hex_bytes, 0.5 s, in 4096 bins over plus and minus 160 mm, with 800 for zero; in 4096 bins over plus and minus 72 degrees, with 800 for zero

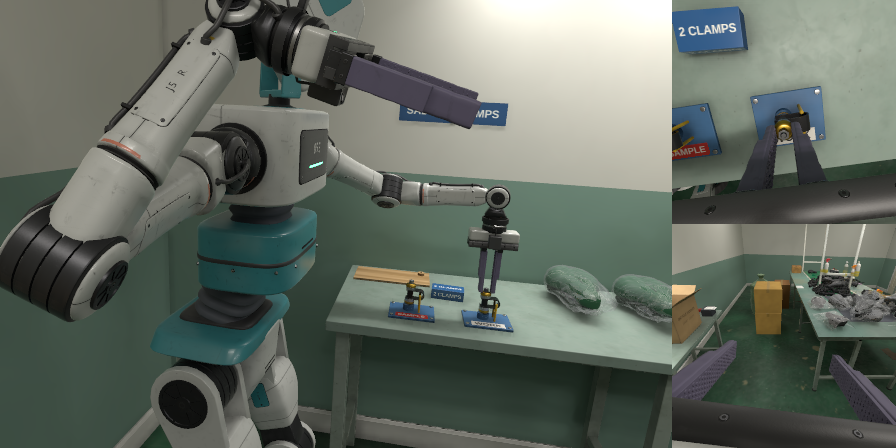R 129 -18 493, 93 29 -21, -25 11 -96, 128. L 448 445 1244, 0 100 -1, 98 0 -18, 21. Base. Camera 1285, 1 22 97, 100 -5 0

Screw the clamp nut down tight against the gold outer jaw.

8008008008008008000007FA7FC7FF80280A191D5B800800800
